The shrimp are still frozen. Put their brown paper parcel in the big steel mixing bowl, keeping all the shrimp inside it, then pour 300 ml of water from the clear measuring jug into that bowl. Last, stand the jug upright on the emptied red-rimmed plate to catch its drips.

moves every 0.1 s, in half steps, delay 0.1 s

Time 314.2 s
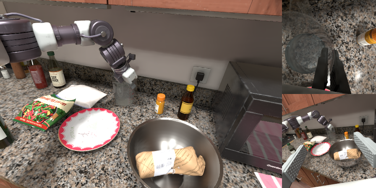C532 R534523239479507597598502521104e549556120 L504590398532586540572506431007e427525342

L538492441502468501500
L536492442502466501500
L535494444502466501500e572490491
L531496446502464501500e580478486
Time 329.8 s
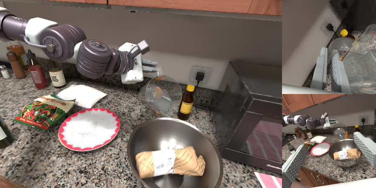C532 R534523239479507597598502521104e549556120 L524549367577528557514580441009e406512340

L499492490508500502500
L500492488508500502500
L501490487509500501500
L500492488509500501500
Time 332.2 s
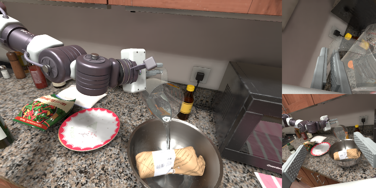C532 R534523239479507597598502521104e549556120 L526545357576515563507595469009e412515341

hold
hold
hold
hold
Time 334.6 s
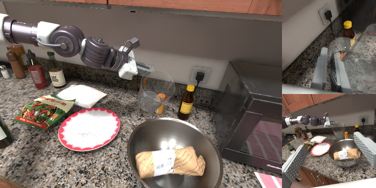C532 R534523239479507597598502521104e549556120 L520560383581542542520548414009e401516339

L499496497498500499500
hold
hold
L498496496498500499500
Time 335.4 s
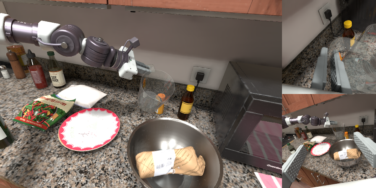C532 R534523239479507597598502521104e549556120 L520560383581542542520547414009e402516339

hold
hold
hold
hold
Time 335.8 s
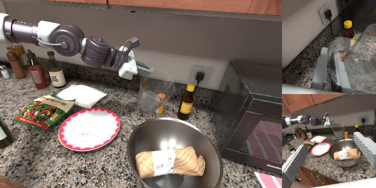C532 R534523239479507597598502521104e549556120 L520560383581542542520547414009e402516339

hold
hold
hold
hold
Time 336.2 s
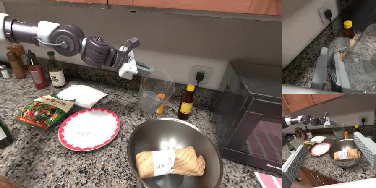C532 R534523239479507597598502521104e549556120 L520560383581542542520547414009e402516339

hold
hold
hold
hold
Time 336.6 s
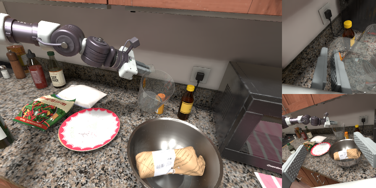C532 R534523239479507597598502521104e549556120 L520560383581542542520547414009e402516339

hold
hold
hold
hold
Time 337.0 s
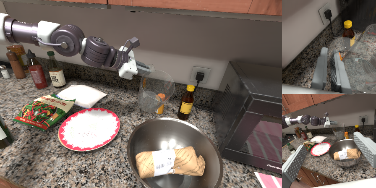C532 R534523239479507597598502521104e549556120 L520560383581542542520547414009e402516339

hold
hold
hold
hold
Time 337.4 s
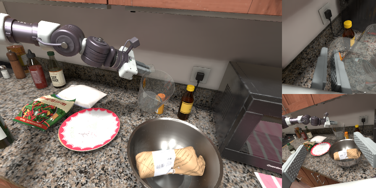C532 R534523239479507597598502521104e549556120 L520560383581542542520547414009e402516339

hold
hold
hold
hold
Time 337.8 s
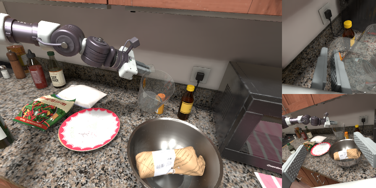C532 R534523239479507597598502521104e549556120 L520560383581542542520547414009e402516339

hold
hold
hold
hold
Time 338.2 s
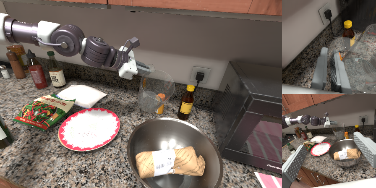C532 R534523239479507597598502521104e549556120 L520560383581542542520547414009e402516339

hold
hold
hold
hold
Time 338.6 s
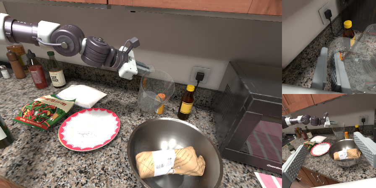C532 R534523239479507597598502521104e549556120 L520560383581542542520547414009e402516339

hold
hold
hold
hold
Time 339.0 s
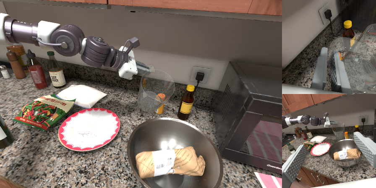C532 R534523239479507597598502521104e549556120 L520560383581542542520547414009e402516339

hold
hold
hold
hold
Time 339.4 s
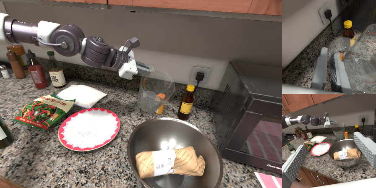C532 R534523239479507597598502521104e549556120 L520560383581542542520547414009e402516339

hold
hold
hold
hold
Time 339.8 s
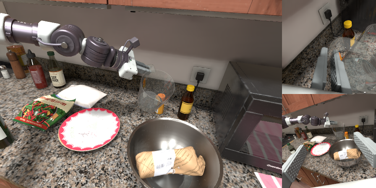C532 R534523239479507597598502521104e549556120 L520560383581542542520547414009e402516339

hold
hold
hold
hold
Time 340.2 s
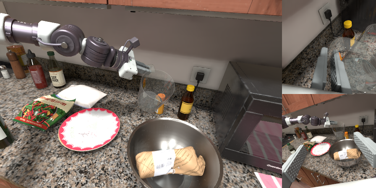C532 R534523239479507597598502521104e549556120 L520560383581542542520547414009e402516339

L498496496497500498500
L492498498
L484502500495502497500
L472510500489504496500
